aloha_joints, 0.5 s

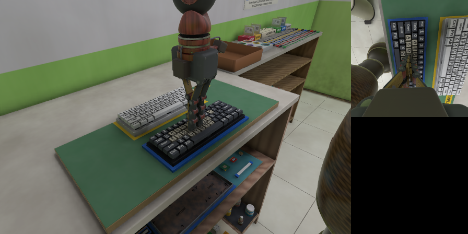R joints -42 16 35 100 0 29 -58, 396 332 68, -1 -1 -100, 99 17 -1, 0. Torso joints 257. Camera 46 595 364, 72 -43 -54, -53 -85 -3
[-0.736, 0.279, 0.619, 1.748, 0.000, 0.504, -1.005, 0.00, 0.257]

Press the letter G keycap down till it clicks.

[-0.727, 0.187, 0.563, 1.777, -0.001, 0.612, -1.013, 0.30, 0.257]
